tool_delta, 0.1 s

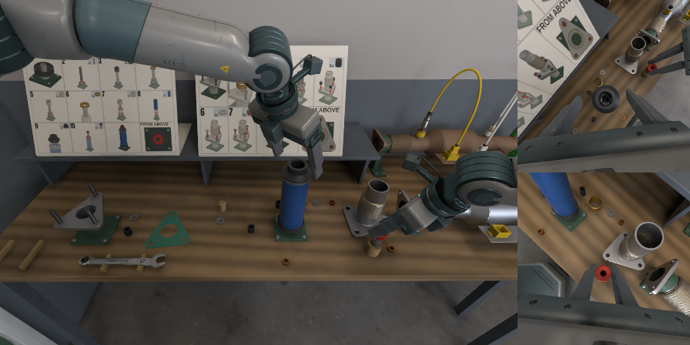R 295 504 389, -23 91 33, 82 0 57, 35. L 85 347 456, 29 91 29, 71 0 -70, 100. Base. Head 0 40. Camera 594, 0 64 77, 100 0 0

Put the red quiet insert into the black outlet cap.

R517500463500500500465 L474472467500500500528 B500500500
